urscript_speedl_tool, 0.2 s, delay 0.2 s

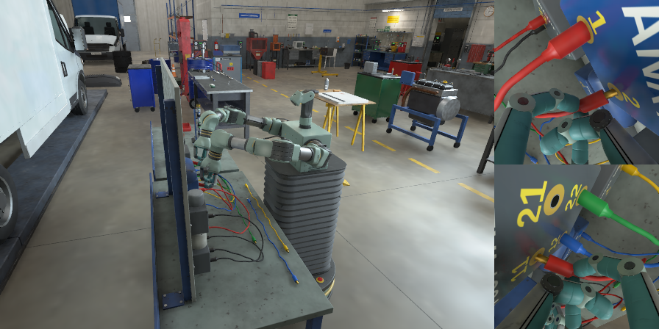R -236 645 1394, -23 92 -33, 93 30 21, 15, tips 0 29 102, 9 -1 132, -9 -1 132. L -184 675 1222, -30 95 -9, -91 -31 -28, 15, tips 0 -29 102, 9 0 132, -8 1 132. Base. Camera 973, 1 42 91, 100 -1 0

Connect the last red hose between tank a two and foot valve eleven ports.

speedl(in_tool([0.005, -0.045, -0.015, 0.33, -0.02, 0.02]), a=5) # right
rq_move(226) # right
set_thumb([0.000, 0.000, 0.000]) # right
set_index([0.000, 0.000, 0.000]) # right
set_middle([0.000, 0.000, 0.000]) # right
speedl(in_tool([0.004, 0.046, -0.017, -0.37, 0.00, 0.00]), a=5) # left
rq_move(227) # left
set_thumb([0.000, 0.000, 0.000]) # left
set_index([0.000, 0.000, 0.000]) # left
set_middle([0.000, 0.000, 0.000]) # left
set_base([0.000, 0.000, 0.00])
